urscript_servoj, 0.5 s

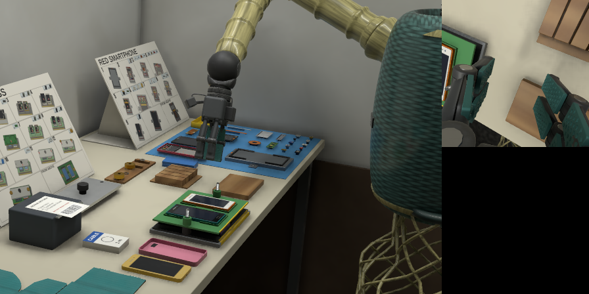R joints 118 29 56 121 102 43 -88, 609 47 904, 6 32 -95, -16 -93 -33, 60. Torso joints 593. Base. Camera 373 1862 1494, 11 -95 -30, -99 -13 7
servoj([2.0566, 0.4975, 0.9796, 2.1053, 1.7730, 0.7447, -1.5371])
rq_move(118)
set_torso([0.593])
set_base([0.000, 0.000, 0.0000])

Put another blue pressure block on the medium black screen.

servoj([2.0590, 0.5652, 0.8997, 2.0089, 1.8317, 0.9302, -1.7762])
set_base([0.000, 0.000, -0.0003])
